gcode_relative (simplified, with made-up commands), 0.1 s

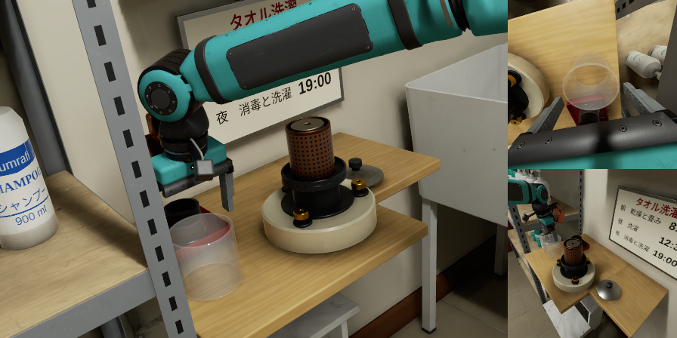R 727 306 125, 16 -1 -99, 7 100 0, 110. Camera 59 667 518, 74 -54 -40, -64 -75 -16

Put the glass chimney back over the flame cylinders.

G91 G1 X-8.2 Y0.7 Z-2.8
